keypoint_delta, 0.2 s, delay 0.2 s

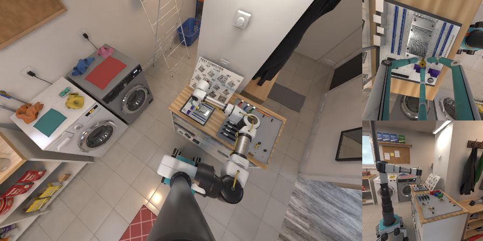R 141 979 507, 0 100 0, -75 0 -66, 30, tips 0 -22 199, 18 11 199, -19 11 199. Base. Camera 1061, 0 93 36, 100 0 0

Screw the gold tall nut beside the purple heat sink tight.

R500500500455501511545501487t500503500i498499500m502499500 B500500500
